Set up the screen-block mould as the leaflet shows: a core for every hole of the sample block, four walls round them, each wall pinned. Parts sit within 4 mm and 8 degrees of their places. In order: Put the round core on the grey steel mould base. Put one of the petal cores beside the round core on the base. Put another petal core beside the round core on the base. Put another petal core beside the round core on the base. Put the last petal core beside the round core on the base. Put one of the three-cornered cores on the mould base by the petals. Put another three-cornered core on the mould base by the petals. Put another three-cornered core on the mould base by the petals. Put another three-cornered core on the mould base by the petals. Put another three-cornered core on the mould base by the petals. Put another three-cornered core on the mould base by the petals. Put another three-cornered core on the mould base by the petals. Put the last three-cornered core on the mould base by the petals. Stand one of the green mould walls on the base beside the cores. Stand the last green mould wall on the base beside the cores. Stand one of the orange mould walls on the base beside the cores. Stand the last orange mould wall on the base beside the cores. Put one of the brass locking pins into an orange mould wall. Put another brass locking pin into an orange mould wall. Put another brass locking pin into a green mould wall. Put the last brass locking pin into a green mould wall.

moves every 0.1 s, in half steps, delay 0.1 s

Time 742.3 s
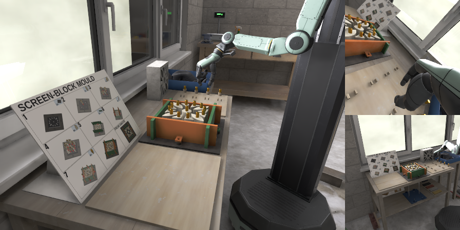C523 R549588568500600499400500491017t519530649i520581650m508553590r487548580e642525519

R537528617504534498500t500503499i501495499m500500499r500500499
R531524598504530498500t500501500i500499500m500500499r501500500
R524520577504524498500t500501500m499500500r500500501
R518514553504516498500m500500501r500500501
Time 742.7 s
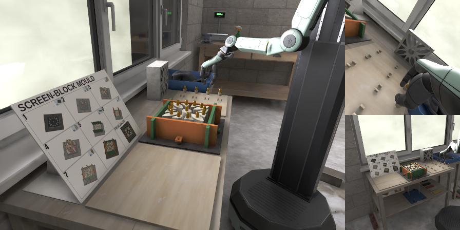C523 R557594593500600499401500516012t520534648i521577650m508553589r487548579e640524526

R510506533502510499500
R504502516
hold
hold
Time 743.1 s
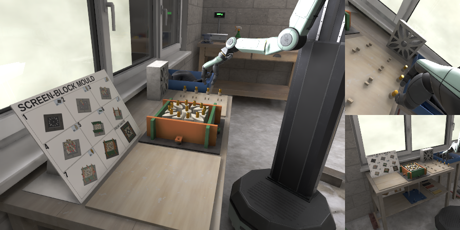C523 R560595601500600499403500525013t520534649i520578650m508553590r487548580e639523530

hold
R499510498
R497520499
R498530501503502501500
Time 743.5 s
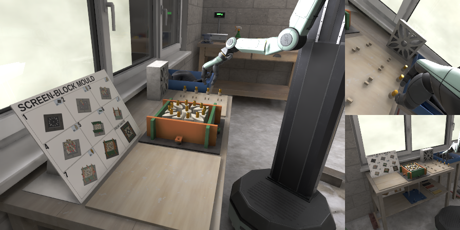C523 R560596601500600499403500525013t520534649i520578650m508553590r487548580e639523530

R498536501t500502500i500498500
R499532498500500500500t500505500i501495500
R500518500t500505500i501495500
R500508500t500505500i501494500
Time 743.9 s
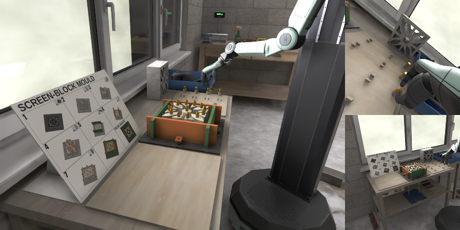C523 R559603601500600500403500525009t520536649i521576650m508553590r487548580e638523531

Rt500504500i500495500
Rt500499500i500495500
R502500499t500503499i500497499m500500499r500500499
Rt500507498i501494498m500500497r500500497
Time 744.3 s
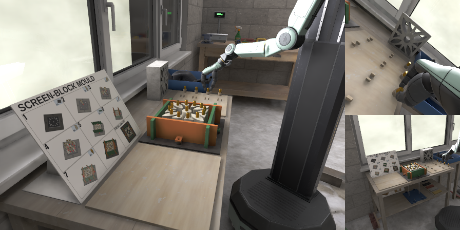C523 R559604601500600500403500525004t520539649i521571651m508553590r487548580e638523531

Rt501513496i502491496m500499496r500500496
Ri502490496m500500496r500500496
R500498500t501512497i502489497m500500496r500500496
R500488500m500500496r500500497
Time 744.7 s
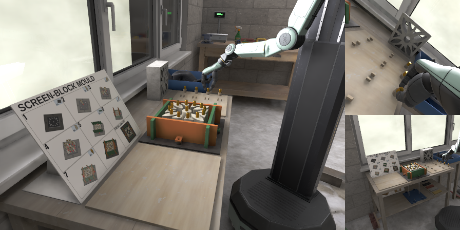C523 R559605601500600500403500525002t520541648i522571650m508552586r487548576e638523531

R500478500m500500496r500500497
R500466500i501488496m500500496r500501497
R500458500
R500464500m500500496r500501497
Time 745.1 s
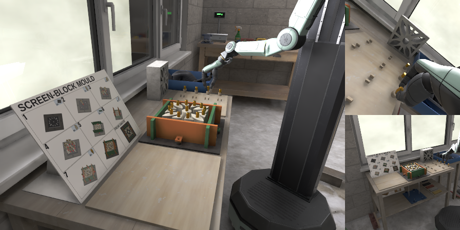C523 R559600601500600500403500525002t520541648i522571651m508553581r487549572e639523530

R500478500
R500490500m500501497r500501498
hold
Rr500502498
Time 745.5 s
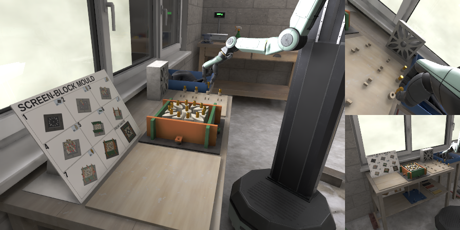C523 R559594601500600500403500525002t520541649i521570650m508553577r487550569e639524529

hold
R499498498
R496496486
R490490472
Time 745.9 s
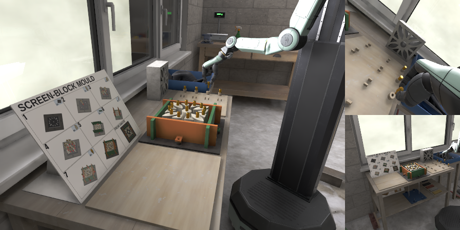C523 R559594600500600500403500525002t520541649i521570650m508554576r487552567e639523529

R482482447
R472474423
R465468402
R459464389501500502500
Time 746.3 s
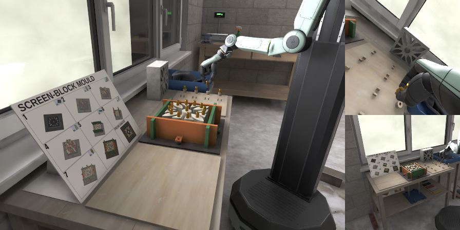C523 R554590587500600500403500525002t520541649i521570650m508554576r487552567e642525522

R460464385
R460466385498502501500
R457472384
R456480382499500503500
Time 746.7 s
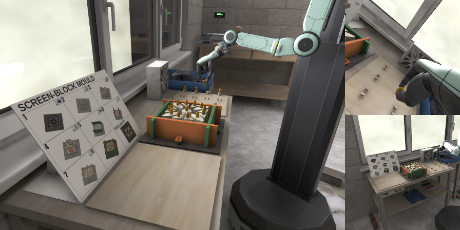C523 R545582561500600501404500527002t520541649i521570650m508554576r487552567e648526513

R456488382
R455492380
R455494380
R457500384
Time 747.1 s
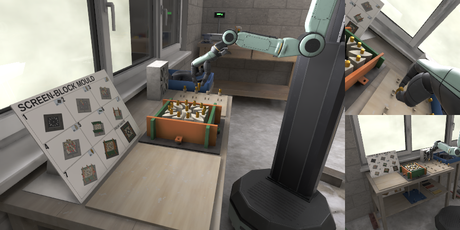C523 R535579535499600502404499527002t520541649i521570650m508554576r487552567e650527510

R462510396
R469520413
R478538442
R489554470
